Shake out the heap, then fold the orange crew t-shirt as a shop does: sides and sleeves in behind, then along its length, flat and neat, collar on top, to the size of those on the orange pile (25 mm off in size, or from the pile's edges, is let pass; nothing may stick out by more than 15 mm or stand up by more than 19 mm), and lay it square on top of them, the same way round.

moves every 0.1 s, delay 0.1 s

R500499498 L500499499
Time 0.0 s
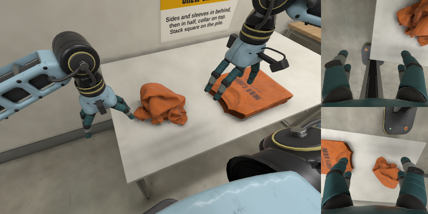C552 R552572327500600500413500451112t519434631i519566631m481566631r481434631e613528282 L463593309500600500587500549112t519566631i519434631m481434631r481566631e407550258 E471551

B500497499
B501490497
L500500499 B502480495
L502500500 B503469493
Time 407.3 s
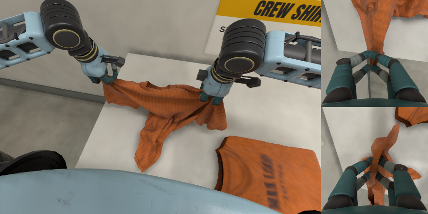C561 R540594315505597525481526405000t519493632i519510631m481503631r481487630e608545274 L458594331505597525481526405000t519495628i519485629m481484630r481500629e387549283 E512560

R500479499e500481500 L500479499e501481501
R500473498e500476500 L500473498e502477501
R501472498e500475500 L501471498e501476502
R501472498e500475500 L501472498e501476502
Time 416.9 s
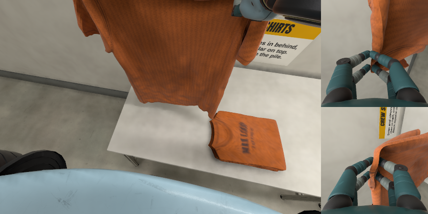C561 R545532331517542589492591459000t519493632i519509631m481503630r481486631e609522267 L459532347518542589492591459000t519495628i519485629m481484630r481499629e384541277 E512560

B428506500
B431506500
B434506500
B439506500
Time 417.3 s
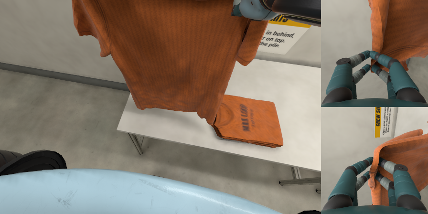C561 R545532331518542589492591458000t519493632i519509631m481503630r481486631e609523267 L460532348518542589492591459000t519495628i519485629m481484630r481499629e385541278 E512560

B444505500
B449505500
B456504500
B463504500
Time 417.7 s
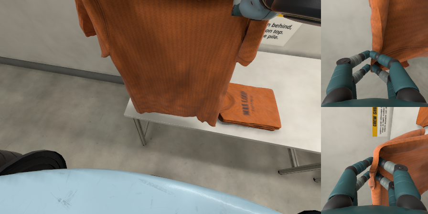C561 R545532331518542589492591459000t519493632i519509631m481503630r481486631e609523268 L460532348518542589492591459000t519495628i519485629m481484630r481499629e385541279 E512560

B471503501
B480502500
B489501500
hold
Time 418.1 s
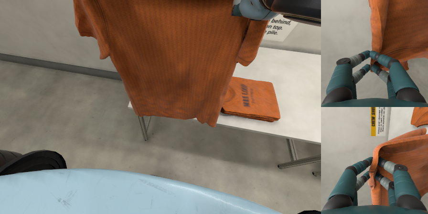C561 R545531331518542589492591459000t519493632i519509631m481503630r481486631e609523269 L460532348518542589492591459000t519495628i519485629m481484630r481499629e385541279 E512560

hold
hold
hold
hold
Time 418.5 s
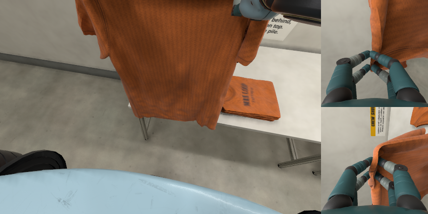C561 R545532331517542589492591458000t519493632i519509631m481503630r481486631e609523267 L460532348518542589492591458000t519495628i519485629m481484630r481499629e384541277 E512560

hold
hold
hold
hold
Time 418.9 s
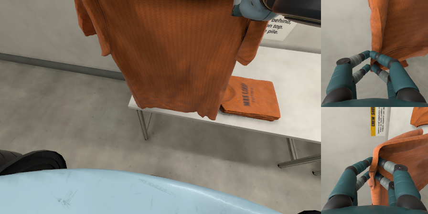C561 R545532331517542589492591459000t519493632i519509631m481503630r481486631e609523267 L460532348518542589492591459000t519495628i519485629m481484630r481499629e385541278 E512560

hold
hold
R500500497 L500500497
R500504497e500505500 L500503497e500505501
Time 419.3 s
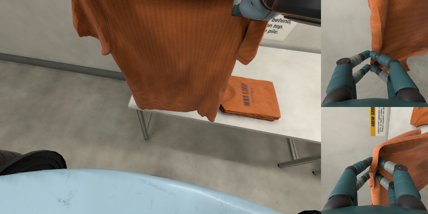C561 R545532331517542589492591458000t519493632i519509631m481503630r481486631e609523267 L460532348518542589492591459000t519495628i519485629m481484630r481499629e384541277 E512560

R500510497e500512500 L500510497e501511501
R501517498e500519500 L501517498e501519501
R501523499e500525500 L501524499e500524501
R501530499e501529500 L501529499e500528500
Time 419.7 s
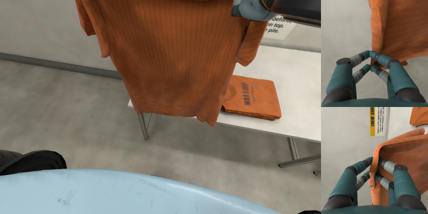C561 R545532331517542589492591458000t519493632i519509631m481503630r481486631e609522267 L460532348518542589492591459000t519495628i519485629m481484630r481499629e384541277 E512560

R501535499e501532501 L500535499e499531498
R501533498e501531501 L500533498e499530498
R501528498e501528500 L500528498e500528500
R501525498e500527500 L500525498e500527501
